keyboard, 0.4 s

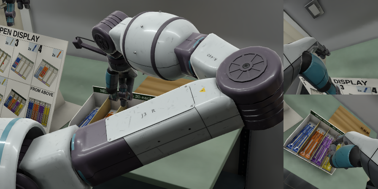R -101 714 1109, -13 94 -32, 35 34 87, 0, tips 44 95 117, 40 136 149, 7 50 80. L -421 531 1416, 0 100 0, -9 0 -100, 119, tips 22 14 152, 30 -130 154, 6 -130 154. Base. Camera 852, -3 52 86, 100 5 0

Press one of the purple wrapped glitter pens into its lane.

R> d4 r5 s1
